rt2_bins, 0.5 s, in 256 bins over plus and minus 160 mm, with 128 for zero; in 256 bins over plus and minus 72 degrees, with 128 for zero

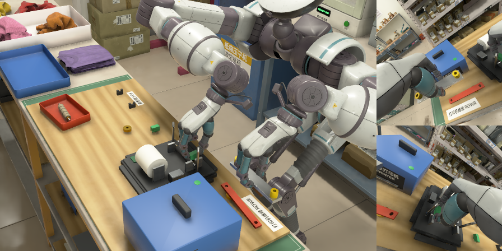R 675 198 954, 4 0 -100, 99 -9 4, 11, tips 22 37 153, 24 82 155, 9 55 79. L 652 441 1034, 0 0 -100, -100 1 0, 25, tips 21 -35 156, 31 -81 157, 4 -81 157. Base. Camera 1303 1100 1815, -46 -68 -57, -84 54 3

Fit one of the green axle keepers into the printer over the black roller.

0 126 128 116 128 128 128 255 128 128 128 128 128 128 128 128 128 128 128 128 128 128 128 232 128 128 128 128 128 128 128 128 128 128 128 128
